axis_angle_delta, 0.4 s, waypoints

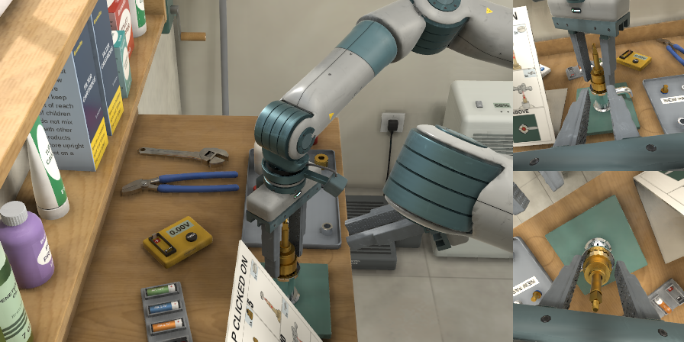R 676 62 951, -1 0 -100, 47 88 -1, 51. L 566 44 1010, 90 14 -42, 16 -99 0, 26. Base. Camera 554 853 1775, 16 -76 -62, -98 -20 -1

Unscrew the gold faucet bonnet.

right position: 0.0 0.0 0.0; rotation: 0.00 0.00 -1.00 61.9
left position: 0.0 0.0 0.0
base: 0.0 0.0 0.0
